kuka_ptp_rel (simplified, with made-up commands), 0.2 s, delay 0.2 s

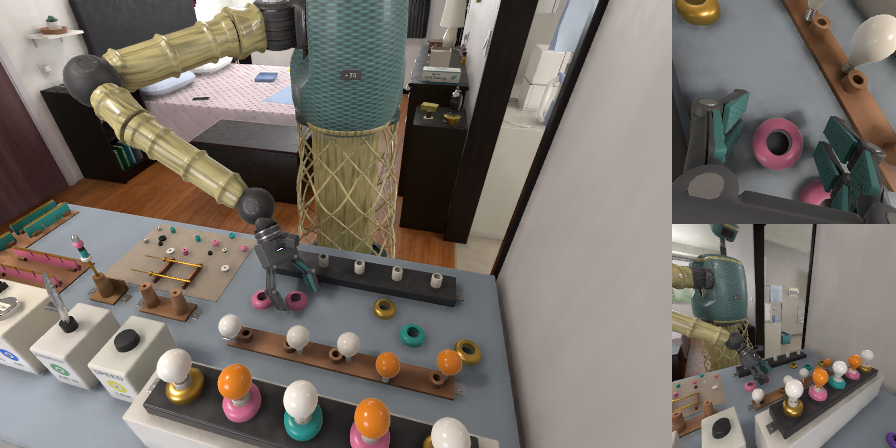R joints 80 52 65 114 30 32 58, 711 -142 32, 52 40 -76, 61 -79 0, 80. Torso joints 785. Camera 1251 -50 656, -79 0 -61, 1 100 -1

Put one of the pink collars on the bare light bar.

GRIP(46.9)
